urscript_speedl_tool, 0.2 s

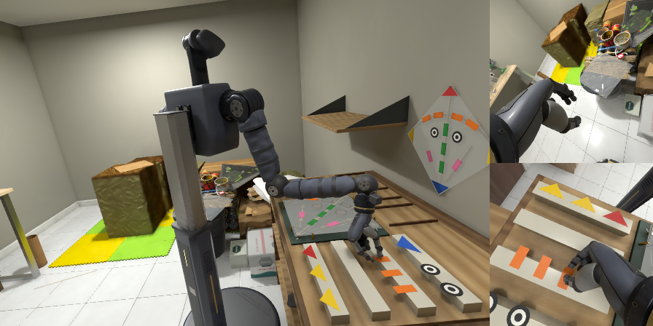R 350 531 656, 46 82 -34, -87 49 -1, 4, tips 15 33 124, 16 60 125, 7 44 74, -10 40 66, -21 39 59. L -250 319 1614, 0 100 0, 72 0 -69, 33, tips 15 -23 125, 24 -71 126, 6 -71 125, -10 -40 66, -21 -39 59. Base. Camera 1427, -3 27 96, 99 11 0

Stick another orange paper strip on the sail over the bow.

speedl(in_tool([0.002, -0.003, -0.006, 0.00, 0.00, 0.00]), a=5) # right
rq_move(255) # right
set_thumb([0.000, 0.013, 0.000]) # right
set_index([-0.001, -0.012, 0.000]) # right
set_middle([0.000, 0.000, 0.000]) # right
set_ring([0.000, 0.000, 0.000]) # right
set_little([0.000, 0.000, 0.000]) # right
speedl(in_tool([0.000, 0.000, 0.000, 0.00, 0.00, 0.00]), a=5) # left
rq_move(168) # left
set_thumb([0.000, 0.000, 0.000]) # left
set_index([0.000, 0.000, 0.000]) # left
set_middle([0.000, 0.000, 0.000]) # left
set_ring([0.000, 0.000, 0.000]) # left
set_little([0.000, 0.000, 0.000]) # left
set_base([0.000, 0.000, 0.00])
